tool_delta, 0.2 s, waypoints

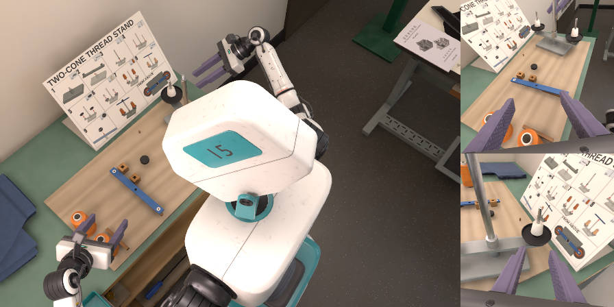R -98 1187 952, -79 57 -22, -27 0 96, 42. L -325 1128 403, 14 62 78, 98 0 -17, 82. Base. Camera 1334, 1 88 48, 100 -1 0

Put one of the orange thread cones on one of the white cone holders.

R500500500500500500500 L436473491501502499500 B499500500
